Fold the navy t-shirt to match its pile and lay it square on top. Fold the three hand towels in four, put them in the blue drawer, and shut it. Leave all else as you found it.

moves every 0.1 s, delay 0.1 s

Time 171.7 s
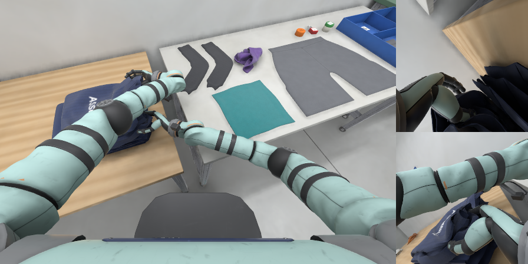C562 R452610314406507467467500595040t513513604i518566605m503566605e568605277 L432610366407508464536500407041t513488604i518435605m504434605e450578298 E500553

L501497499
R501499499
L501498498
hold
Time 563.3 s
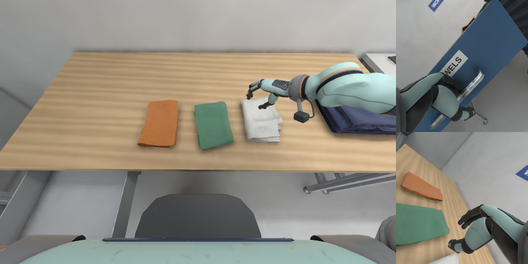C561 R552591328482597518431474568035t513515604i518563605m504563605e633541261 L383670187500594533499533406032t512483605i518439605m504439605e434592163 E500553

L500475492m500499501
L500469492
L500466493499500500500m500501500e515488491
L500465494e518494495
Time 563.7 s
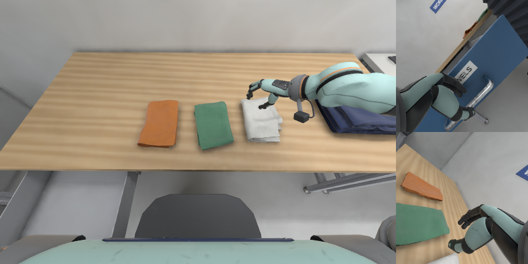C561 R552591328482597518431475568035t513515604i518563605m504563605e633541261 L383658183500595532499532405033t512483605i518439605m504437606e438586158 E500553

L500465495499500500500e517494496
L501465497499501500500e515495497
L499465501497501500500e511497498
L497466506495502500500e508498499
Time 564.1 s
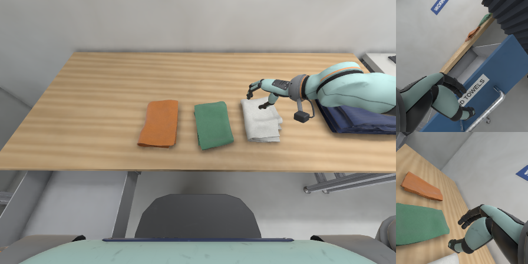C561 R552591328482597518431474568035t513515604i518563605m504563605e633541261 L383643182500596529499529404032t512483605i518439605m503438605e445583156 E500553

L495469513495503500500e503496498
L492472519495504500500e498498499
L491476524494504500500e492499499
L490480528494504500500e488496498
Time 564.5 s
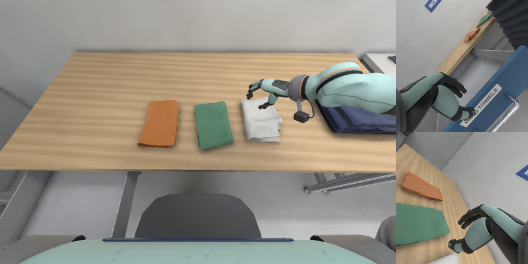C561 R552591328482597518432474568035t513515604i518563605m504563605e633541261 L380630188501598520494520402032t512483605i518439605m503438605e447581156 E500553

L491485531495504500500e486496498
L491489532496504500500e483499500
L492492533497504501500
L493492534497504501500
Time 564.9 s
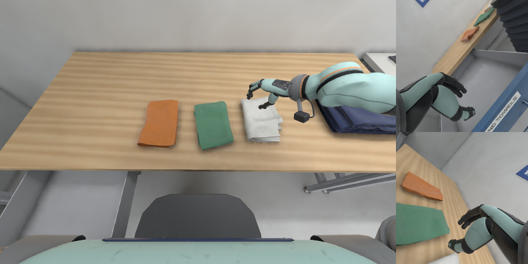C561 R552591328482597518431475568035t513515604i518563605m504563605e633541261 L377624201501599511488512401032t512483605i518439605m503438605e440580155 E500553

L494493534497504500500
L494494534498504500500e479510509
L494495534498503501500e480517514
L495496534498503501500e478512513
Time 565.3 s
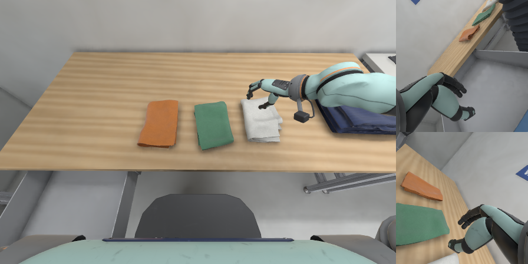C561 R552591328482597518431474568035t513515604i518563605m504563605e633541261 L374622217501600507482507402032t512483605i518439605m503438605e431582157 E500553

L495497534498504501500e475506511
L496497534498504501500e474504512
L497497534498503501500e475504513
L497497533498502501500e475503514
